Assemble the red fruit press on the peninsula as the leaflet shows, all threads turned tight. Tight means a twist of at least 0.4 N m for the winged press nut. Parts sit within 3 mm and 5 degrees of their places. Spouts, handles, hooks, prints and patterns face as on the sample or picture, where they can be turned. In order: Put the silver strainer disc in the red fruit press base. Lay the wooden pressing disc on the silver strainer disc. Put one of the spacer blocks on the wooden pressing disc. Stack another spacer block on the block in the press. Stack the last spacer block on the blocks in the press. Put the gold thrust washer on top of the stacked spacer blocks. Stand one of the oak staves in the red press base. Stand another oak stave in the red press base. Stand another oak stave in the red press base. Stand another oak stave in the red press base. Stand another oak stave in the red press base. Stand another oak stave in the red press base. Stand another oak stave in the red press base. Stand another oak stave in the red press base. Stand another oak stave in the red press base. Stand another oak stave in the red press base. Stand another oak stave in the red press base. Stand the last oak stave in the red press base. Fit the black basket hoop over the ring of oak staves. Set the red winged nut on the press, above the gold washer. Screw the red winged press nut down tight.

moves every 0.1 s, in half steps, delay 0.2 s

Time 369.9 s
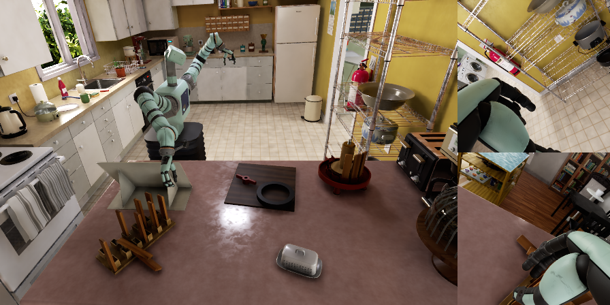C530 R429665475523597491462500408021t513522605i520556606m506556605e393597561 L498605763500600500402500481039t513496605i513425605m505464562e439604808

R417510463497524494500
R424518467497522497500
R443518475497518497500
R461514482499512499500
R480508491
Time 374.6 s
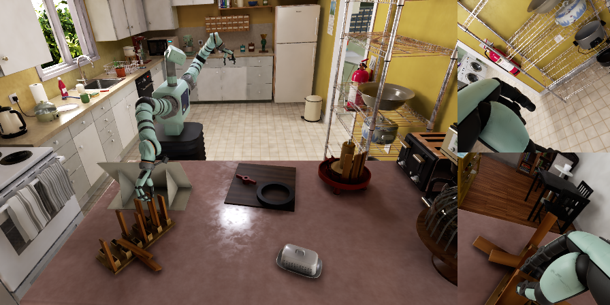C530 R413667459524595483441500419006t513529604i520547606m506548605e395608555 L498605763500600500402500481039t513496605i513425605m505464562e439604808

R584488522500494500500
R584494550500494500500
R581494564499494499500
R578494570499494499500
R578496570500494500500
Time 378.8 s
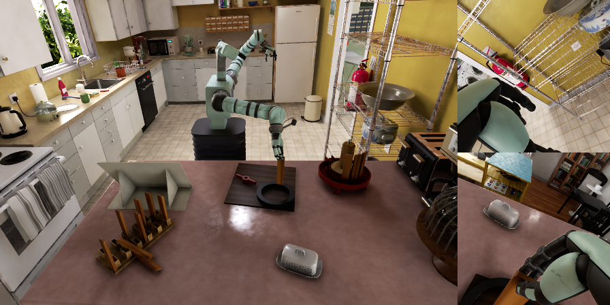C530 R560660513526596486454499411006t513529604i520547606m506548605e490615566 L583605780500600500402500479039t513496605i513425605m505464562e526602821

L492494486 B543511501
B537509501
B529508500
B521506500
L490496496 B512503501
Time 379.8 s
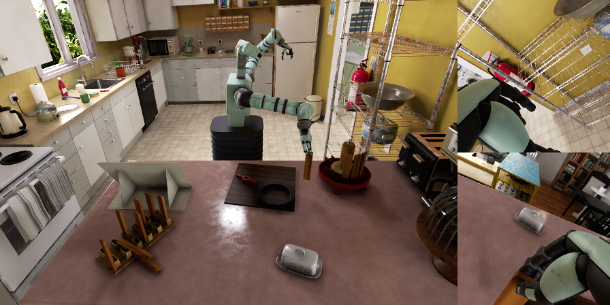C530 R586660518527595486454500411006t513529604i520547606m506548605e517614571 L608605784500600500402501479039t513496605i513425605m505464562e552602825

hold
hold
hold
hold
L493496493
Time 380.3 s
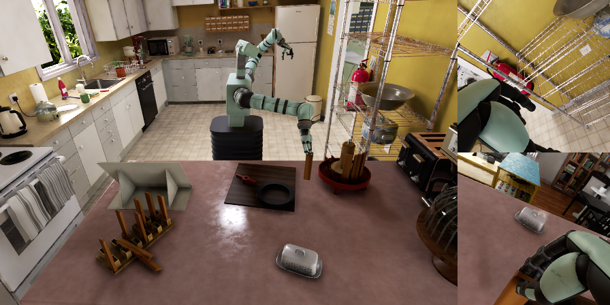C530 R587660518526596486454500411006t513529604i520547606m506548605e517615571 L609605784500600500402500479039t513496605i513425605m505464562e553602825

R501502499
R517500506500498500500
R535498516
R555496528500496500500
R570492538500494500500
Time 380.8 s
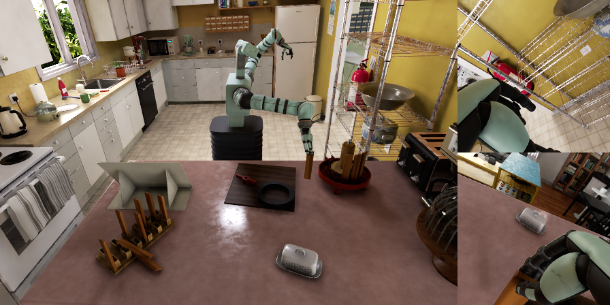C530 R590660521526596486455499411006t513529604i520547606m506548605e519618570 L608605784500600500402500479039t513496605i513425605m505464562e553602825

R577492543501494499500 L496498493
R578492544501494499500
R580490546500494500500
R581490544500494500500
R581492544501494499500
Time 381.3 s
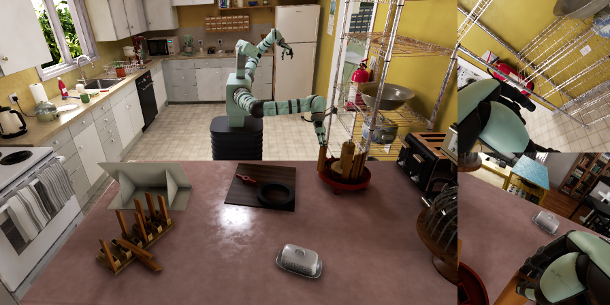C530 R611657534527596488460499408006t513529604i520547606m506548605e536630570 L609605784500600500402500479039t513496605i513425605m505464562e552602825

R582494546501494499500
R581494544500496500500
R581496542500496500500
R581504536500494500500
R576514527
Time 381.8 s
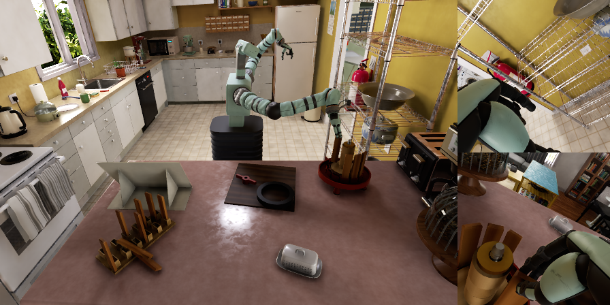C530 R634654548527596490464500407006t513529604i520547606m506548605e558634579 L609605784500600500402500479039t513496605i513425605m505464562e552602825

R558516517499498499500
R538516508500498497500
R518510499
hold
hold
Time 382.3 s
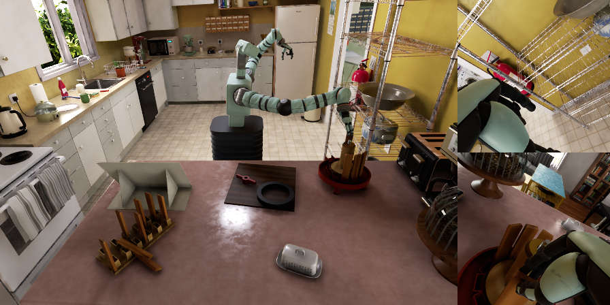C530 R647656554527596490467500406006t513529604i520547606m506548605e571634589 L609605784500600500402500479039t513496605i513425605m505464562e552602825

hold
hold
hold
R503506492
R503506489
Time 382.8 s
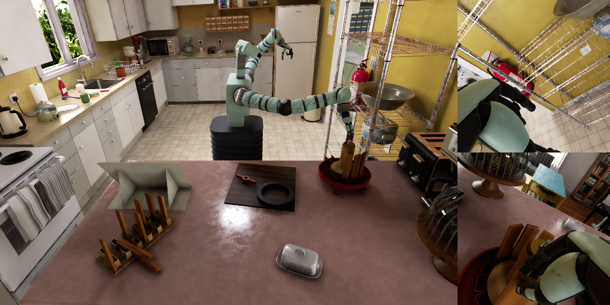C530 R647656554528596490467500406006t513529604i520547606m506548605e570634589 L609605784500600500402500479039t513496605i513425605m505464562e552602825

hold
hold
R496504501499508501500
R491506505497514500500
R494514503499510499500
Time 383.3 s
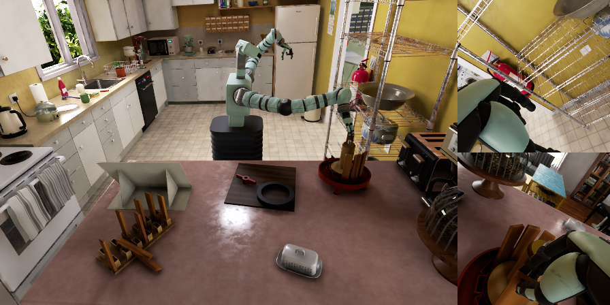C530 R647657553527596489465499406006t513529604i520547606m506548605e571634589 L608605784500600500402500479039t513496605i513425605m505464562e552602825

R497520497500506500500
R500526494
R500532494
R502534496
R502532496
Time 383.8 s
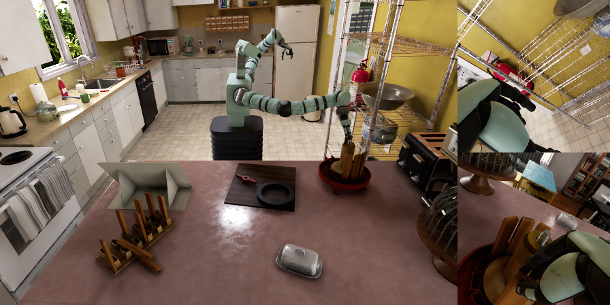C530 R646662554527595486460498409006t513529604i520547606m506548605e570637589 L609605784500600500402500479039t513496605i513425605m505464562e552602825

R502522496
hold
hold
Rt503512496i499493497m499495498
R500502494t501504499i500498499m500498499
Rt500499500i500501500m500501500
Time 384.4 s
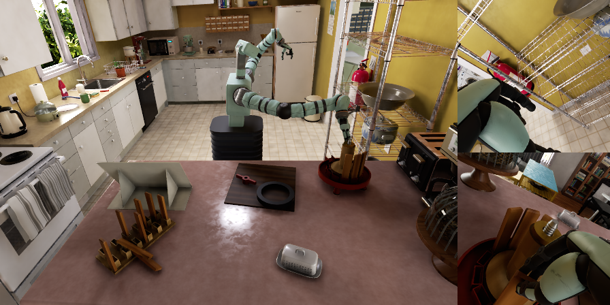C530 R646666554527595486460498409006t513529605i521546606m506548605e570639588 L608605784500600500402500479039t513496605i513425605m505464562e552602825

Ri499501500
Rt500498500i499502500m500502500
Rt500498500i499502500m500503500
Rt500495500i500507500m500506500
Rt500495500i500508500m500506500
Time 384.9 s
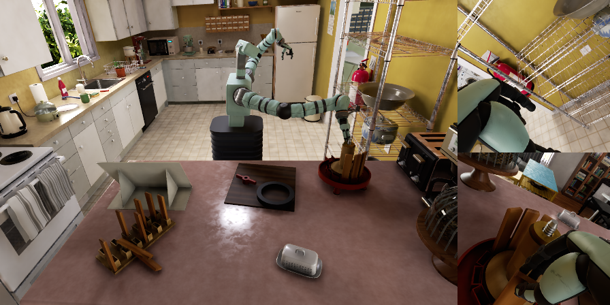C530 R646666554527595486460498409011t513526605i520549606m506550605e570639588 L608605784500600500402500479039t513496605i513425605m505464562e552602825

Rt500497500
hold
Rm499501500
R503500494
R503486494i500500499
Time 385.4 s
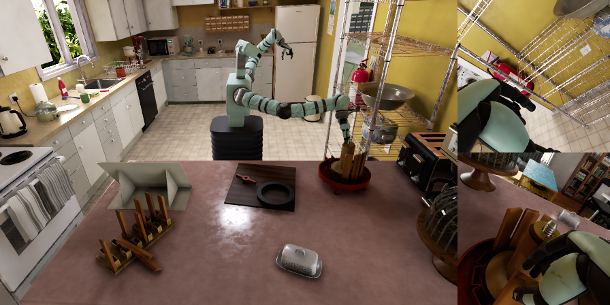C530 R646666554527595486460498409022t513522605i520557606m506556605e570639588 L609605784500600500402500479039t513496605i513425605m505464562e552602825

R499468493
R485452487
R469448477
R446462461500502500500e463476469
R425482450i500499500e442484456
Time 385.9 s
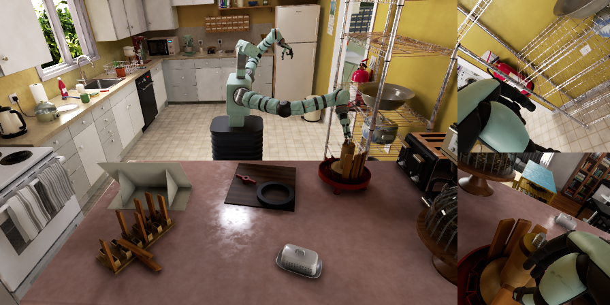C530 R642655552527595486460498409022t513522605i520557605m505556605e568635586 L609605784500600500402500479039t513496605i513425605m505464562e552602825

R416492447503504500500
R416492447
R416492447501504501500
R418490449
R418490449503502500500
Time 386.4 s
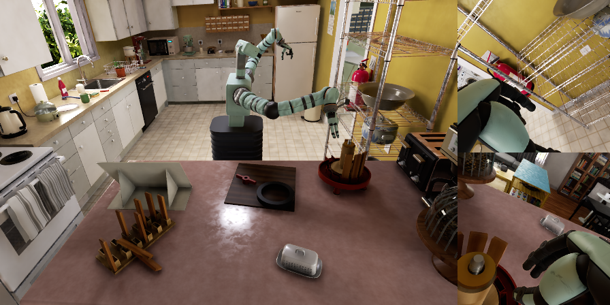C530 R620650539527595485457498410022t513522605i520556605m505556605e547632574 L608605784500600500402500479039t513496605i513425605m505464562e552602826

R418492449503504500500
R415492449
R415492449501504501500t500501500
R418490451
R425490456
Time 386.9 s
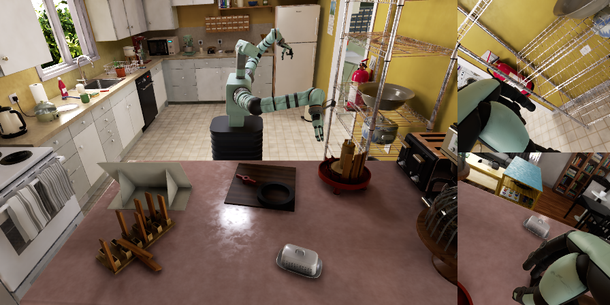C530 R598647526526595485455499411021t513522605i520556605m505556605e525621570 L608605784500600500402500479039t513496605i513425605m505464562e552602826

R441494465503502500500
R458496474
R478500483
R492502491500500500500
hold
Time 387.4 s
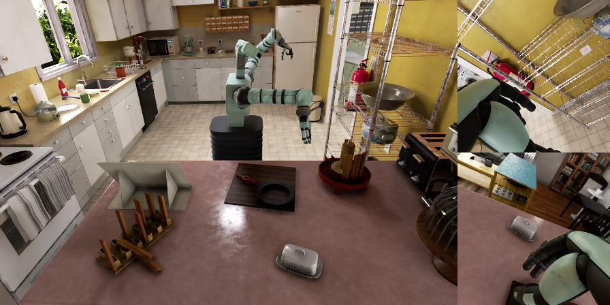C530 R584644518526596486454499411021t513523605i520556605m505556605e515610572 L608605784500600500402500479039t513496605i513425605m505464562e553602825

R499502496
hold
B496499500
B489498500
B481496500
B473495500
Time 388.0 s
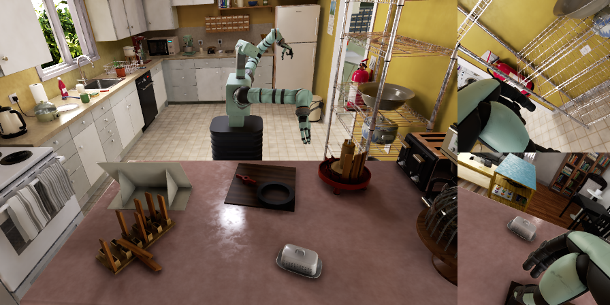C530 R584644518525596485454499411021t513523605i520556605m505556605e513610572 L608605784500600500402499479039t513496605i513425605m505464562e550602825

B465493500
B458492499
B452491499
B447489500
B442488500
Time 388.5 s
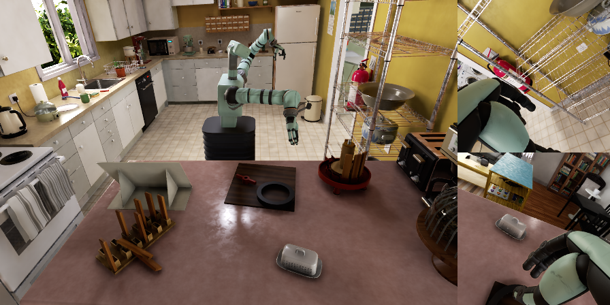C530 R564644516526595485453499412021t513523605i520556605m505556605e492609570 L589605782500600500402500479039t513496605i513425605m505464562e529602823

B438488500
B436487499
B434487499
B431487499
B431487500
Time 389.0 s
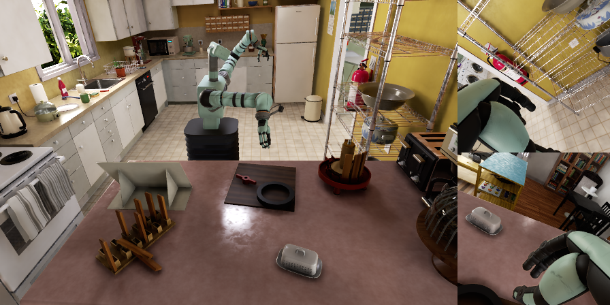C530 R529644512526595485453499412021t513523605i520556605m505556605e457609566 L555605777500600500402500479039t513496605i513425605m505464562e495602819

B433486500
B435487499
B437488499
B441488500
B446489500
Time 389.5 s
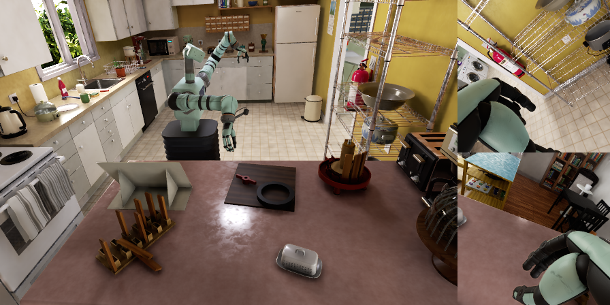C530 R491644508526595485453499412021t513523605i520556605m505556605e419610562 L517605773500600500402500479039t513496605i513425605m505464562e458602815

B450489500
B456489500
B463490499
L504506507 B471491499
B478493500
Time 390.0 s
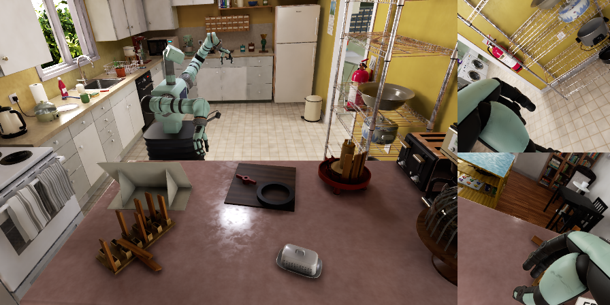C530 R462644504526595485453499412021t513523605i520556605m505556605e392609560 L488604769500600500402500479039t513496605i513425605m505464562e430603814

B486497500
B494500500
L508508512
hold
hold
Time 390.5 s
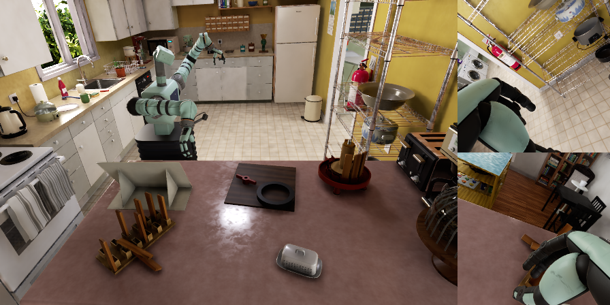C530 R453645502526595486453499412021t513523605i520556605m505556605e385608559 L479604767500600500402500479039t513496605i513425605m505464562e421604813

hold
L490498496501500499500
hold
hold
hold
